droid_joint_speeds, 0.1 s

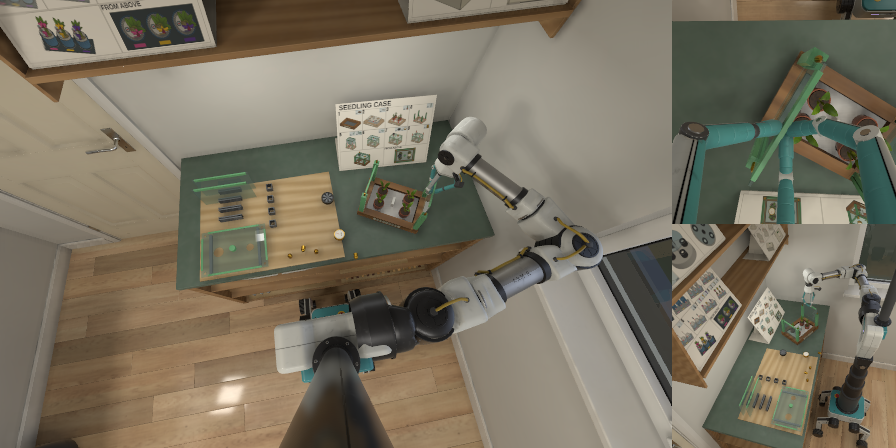R joints 84 81 -80 119 92 -96 -23, 442 -450 219, -5 0 -100, 50 86 -3, 2, tips 0 -8 196, 5 5 196, -5 5 195. Torso joints 446. Base. Camera 34 -21 1105, 36 -5 -93, -17 -99 -1

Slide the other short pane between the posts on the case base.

[-0.17, 0.00, -0.07, 0.01, -0.14, 0.20, 0.01, 0.99, 0.000, 0.000, 0.000, 0.000, 0.000, 0.000, 0.000, 0.000, 0.000, 0.000, 0.000, 0.000, 0.00]
